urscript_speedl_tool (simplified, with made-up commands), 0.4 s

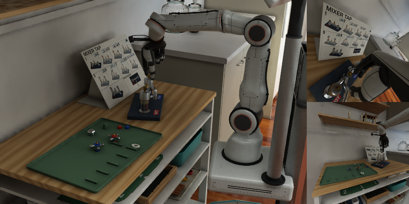R -5 659 1849, 8 100 1, -20 1 98, 40, tips 21 36 176, 34 97 178, 9 97 178, -14 57 94, -30 55 85. Base. Camera 857, 1 40 92, 100 -1 0

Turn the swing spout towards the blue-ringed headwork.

speedl(in_tool([-0.007, -0.023, -0.007, 0.04, 0.04, 0.68]), a=5)
rq_move(180)
set_thumb([0.000, 0.000, 0.000])
set_index([0.000, 0.000, 0.000])
set_middle([0.000, 0.000, 0.000])
set_ring([0.000, 0.000, 0.000])
set_little([0.000, 0.000, 0.000])
set_base([0.000, 0.000, 0.000])
